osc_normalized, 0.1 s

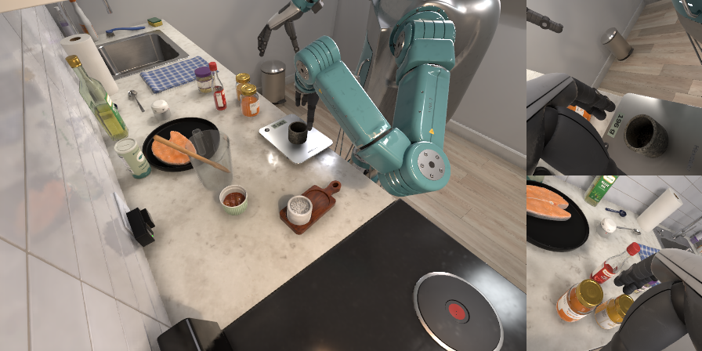R 403 76 238, 0 0 -100, 100 0 0, 96, tips 15 -12 123, 21 106 124, 4 106 125. L 298 284 162, 0 0 -100, -27 96 0, 96, tips 15 11 123, 21 -104 125, 4 -104 126. Camera 285 876 579, 16 -63 -76, -98 -19 -5

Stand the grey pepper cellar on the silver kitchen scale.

done
